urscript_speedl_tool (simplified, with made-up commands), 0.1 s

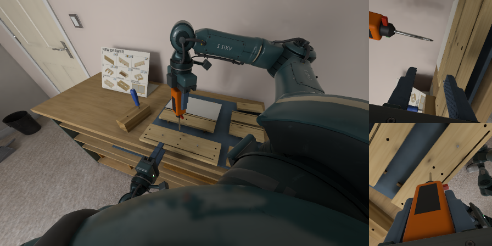R -16 287 384, -5 100 -2, 52 1 -85, 42. L -94 443 281, 35 1 94, 0 100 -1, 41. Base. Head -40 46. Camera 548, 0 72 69, 100 0 0

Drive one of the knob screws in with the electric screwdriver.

right: speedl(in_tool([0.114, 0.182, 0.034, 0.05, -0.01, 0.26]), a=5)
right: rq_move(181)
left: speedl(in_tool([0.000, 0.000, 0.000, 0.00, 0.00, 0.00]), a=5)
left: rq_move(161)
set_base([0.000, 0.000, 0.00])
set_head([0.00, 0.00])
